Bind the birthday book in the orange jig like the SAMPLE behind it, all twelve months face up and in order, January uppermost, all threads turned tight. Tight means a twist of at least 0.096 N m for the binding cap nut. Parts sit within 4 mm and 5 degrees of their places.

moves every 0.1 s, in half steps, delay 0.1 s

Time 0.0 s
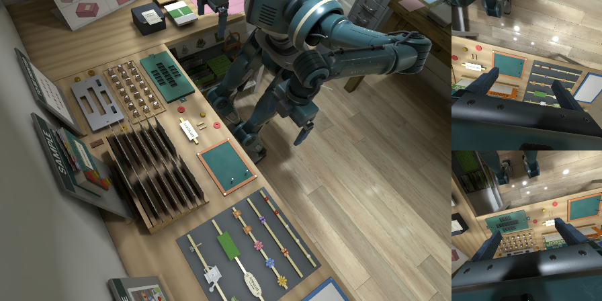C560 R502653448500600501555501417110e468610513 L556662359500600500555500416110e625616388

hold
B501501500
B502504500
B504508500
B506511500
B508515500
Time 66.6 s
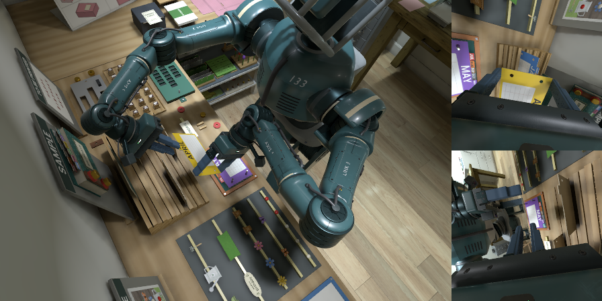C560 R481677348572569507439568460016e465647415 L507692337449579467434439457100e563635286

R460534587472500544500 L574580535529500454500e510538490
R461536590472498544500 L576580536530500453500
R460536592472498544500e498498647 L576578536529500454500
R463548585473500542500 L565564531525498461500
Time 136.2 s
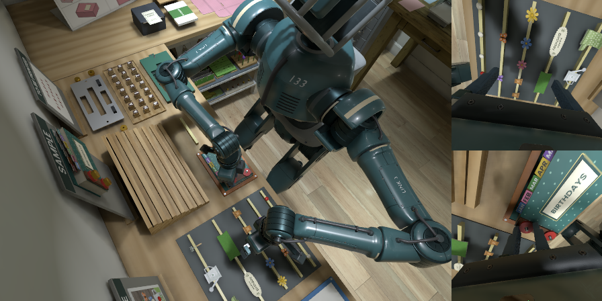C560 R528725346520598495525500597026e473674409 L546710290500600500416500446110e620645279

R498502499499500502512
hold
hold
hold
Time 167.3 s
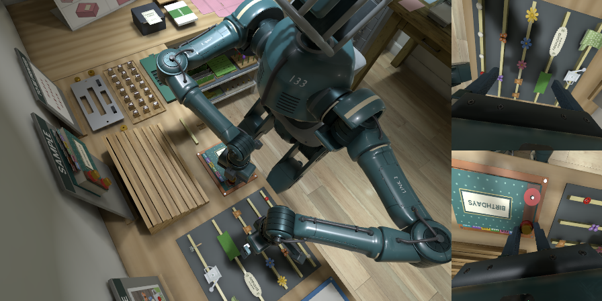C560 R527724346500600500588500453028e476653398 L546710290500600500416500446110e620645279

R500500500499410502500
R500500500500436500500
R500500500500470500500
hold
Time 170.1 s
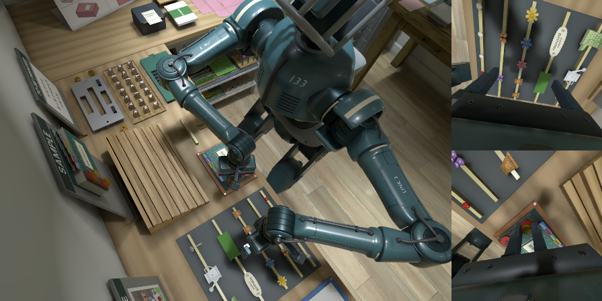C560 R527724346500600500400500499021e476659400 L546710290500600500416500446110e620645279

R500500500500610500500
R500500500500610500500
R500500500500610500500
R500500500500612500500
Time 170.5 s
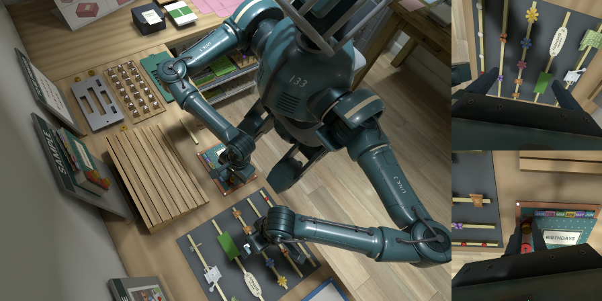C560 R527724346500600500432500573021e476663400 L546710290500600500416500446110e620645279

R500500500498610499500
R500500500499608497500
R500500500501596498500
R500500500500578500510
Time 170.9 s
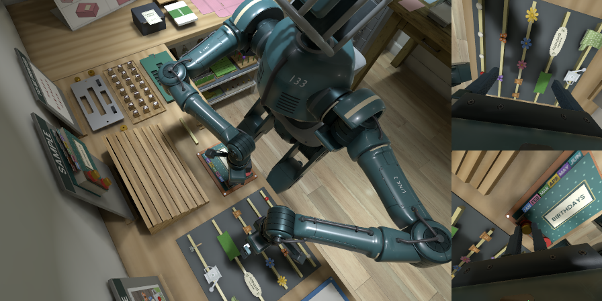C560 R527724346500600500506500600021e477667401 L546710290500600500416500446110e620645279

R500500500500548500507
hold
hold
R500500500500494500500
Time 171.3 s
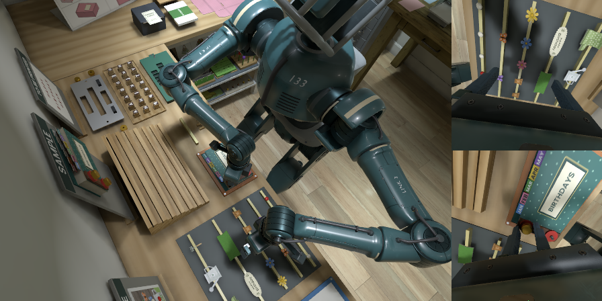C560 R527724346500600500534500594028e477669401 L546710290500600500416500446110e620645279

R500500500500468500500
R500500500500436500500
R500500500500412500500
R500500500499396502500
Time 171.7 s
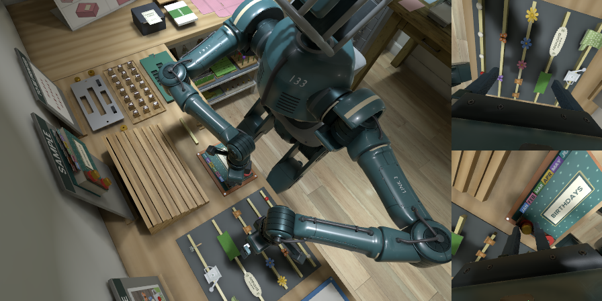C560 R527724346500600500502500600028e477667401 L546710290500600500416500446110e620645279

R500500500499390502500
R500500500502390501500
R500500500502390501500
R500500500500388500500
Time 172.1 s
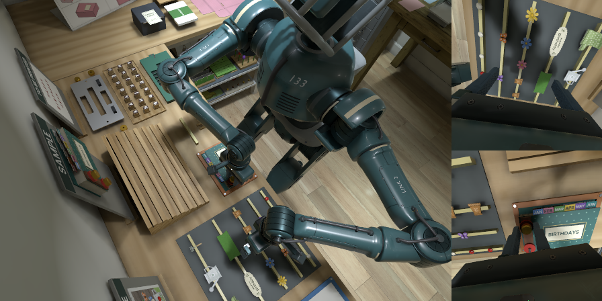C560 R527724346500600501428499570028e476663400 L546710290500600500416500446110e620645279

R500500500500390500500
R500500500500388500500
R500500500499390502500
R500500500499392502500
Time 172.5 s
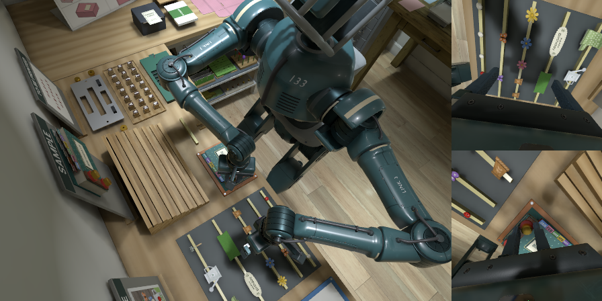C560 R527724346500600500400500493028e476660400 L546710290500600500416500446110e620645279

R500498500500390500500
R500500500500388500500
R500500500500392500500
R500500500500392500500
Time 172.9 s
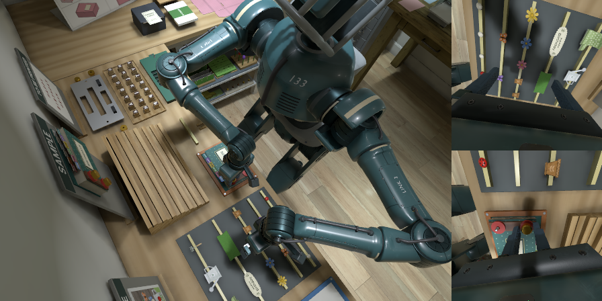C560 R527724346500600500437500422028e476657399 L546710290500600500416500446110e620645279

R500500500500388500500
R500500500499388502500
R500500500499390502500
R500500500502392501500
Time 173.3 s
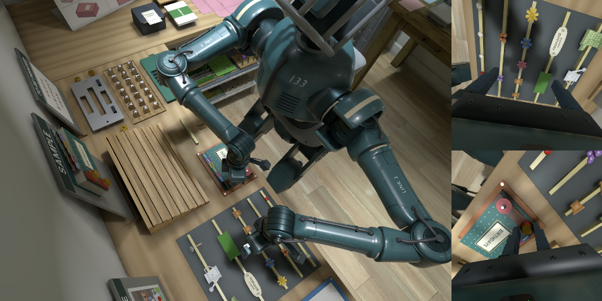C560 R527724346500600499516499401028e476655399 L546710290500600500416500446110e620645279

R500500500502390501500
R500500500499390502500
R500500500499390502500
R500500500500392500500
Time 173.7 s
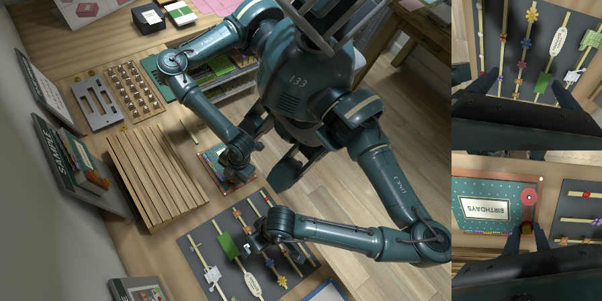C560 R527724346500600499583500445028e476653399 L546710290500600500416500446110e620645279

R500500500502404501500
R498500499502422501500
R500500500500454500500
hold
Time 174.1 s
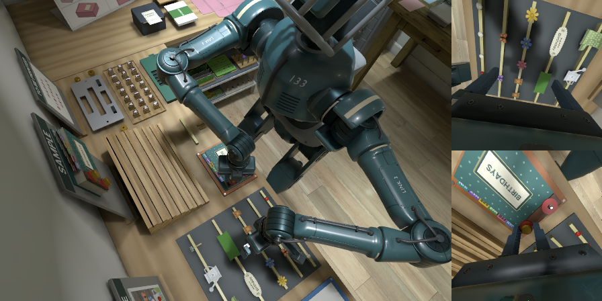C560 R527724346500600500600500506028e476652398 L546710290500600500416500446110e620645279

hold
hold
R500500500500500500490
hold
hold
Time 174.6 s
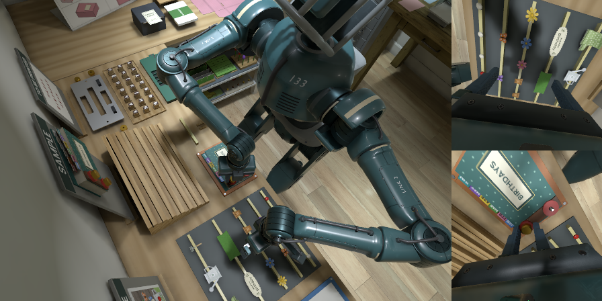C560 R527724346500600500600500509023e476652398 L546710290500600500416500446110e620645279

hold
R500500500500518500500
R500500500500548500495
R500500500500576500500
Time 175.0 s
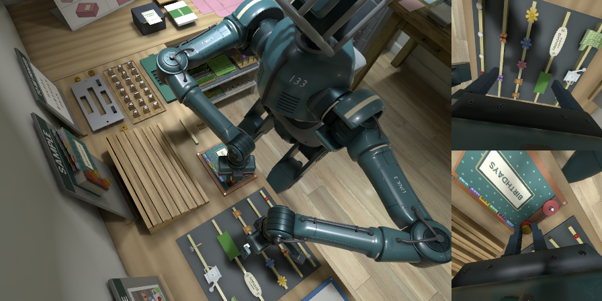C560 R527724346500600500600500504021e476652398 L546710290500600500416500446110e620645279

R500500500500598500500
R500500500500606500500
R500500500499610497500
R500500500499610497500
